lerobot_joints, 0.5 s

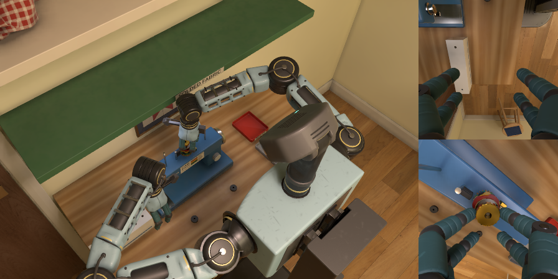R joints 101 13 -105 86 96 -79 124, 490 -9 247, 9 -5 -99, 60 -79 10, 27, tips 19 -22 131, 19 21 132, -19 20 131, -19 -21 131. L joints 111 75 -103 138 -83 95 -118, 333 257 297, 0 8 -100, -100 0 0, 72, tips 19 44 131, 19 -44 131, -19 -45 131, -19 44 131. Torso joints 769. Base. Camera -141 444 1349, 44 -38 -81, -65 -76 0
{"right_j1.pos": 101.4, "right_j2.pos": 13.0, "right_j3.pos": -105.5, "right_j4.pos": 86.0, "right_j5.pos": 96.1, "right_j6.pos": -79.0, "right_j7.pos": 124.0, "right_grip.pos": 24, "right_thumb_x.pos": 18.6, "right_thumb_y.pos": -22.1, "right_thumb_z.pos": 131.3, "right_index_x.pos": 18.6, "right_index_y.pos": 21.3, "right_index_z.pos": 131.7, "right_middle_x.pos": -18.6, "right_middle_y.pos": 19.8, "right_middle_z.pos": 131.2, "right_ring_x.pos": -18.6, "right_ring_y.pos": -20.7, "right_ring_z.pos": 130.7, "left_j1.pos": 111.0, "left_j2.pos": 74.9, "left_j3.pos": -102.5, "left_j4.pos": 137.8, "left_j5.pos": -83.1, "left_j6.pos": 95.3, "left_j7.pos": -117.9, "left_grip.pos": 64, "left_thumb_x.pos": 19.0, "left_thumb_y.pos": 44.0, "left_thumb_z.pos": 131.4, "left_index_x.pos": 18.6, "left_index_y.pos": -44.1, "left_index_z.pos": 131.1, "left_middle_x.pos": -18.6, "left_middle_y.pos": -44.5, "left_middle_z.pos": 131.1, "left_ring_x.pos": -18.6, "left_ring_y.pos": 44.1, "left_ring_z.pos": 131.0, "t1.pos": 769.0, "forward.pos": 0.0, "left.pos": 0.0, "turn_left.pos": 0.0}

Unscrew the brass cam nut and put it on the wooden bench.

{"right_j1.pos": 101.7, "right_j2.pos": 12.6, "right_j3.pos": -105.8, "right_j4.pos": 85.7, "right_j5.pos": 92.8, "right_j6.pos": -79.7, "right_j7.pos": 76.9, "right_grip.pos": 8, "right_thumb_x.pos": 18.6, "right_thumb_y.pos": -7.3, "right_thumb_z.pos": 126.7, "right_index_x.pos": 18.6, "right_index_y.pos": -0.6, "right_index_z.pos": 123.3, "right_middle_x.pos": -18.6, "right_middle_y.pos": -0.3, "right_middle_z.pos": 123.2, "right_ring_x.pos": -18.6, "right_ring_y.pos": -2.1, "right_ring_z.pos": 124.0, "left_j1.pos": 110.9, "left_j2.pos": 74.9, "left_j3.pos": -102.6, "left_j4.pos": 137.8, "left_j5.pos": -83.2, "left_j6.pos": 95.2, "left_j7.pos": -117.9, "left_grip.pos": 65, "left_thumb_x.pos": 18.9, "left_thumb_y.pos": 43.9, "left_thumb_z.pos": 131.4, "left_index_x.pos": 18.6, "left_index_y.pos": -44.2, "left_index_z.pos": 131.1, "left_middle_x.pos": -18.6, "left_middle_y.pos": -45.2, "left_middle_z.pos": 131.1, "left_ring_x.pos": -18.6, "left_ring_y.pos": 44.3, "left_ring_z.pos": 131.1, "t1.pos": 769.5, "forward.pos": 0.0, "left.pos": 0.1, "turn_left.pos": 0.0}
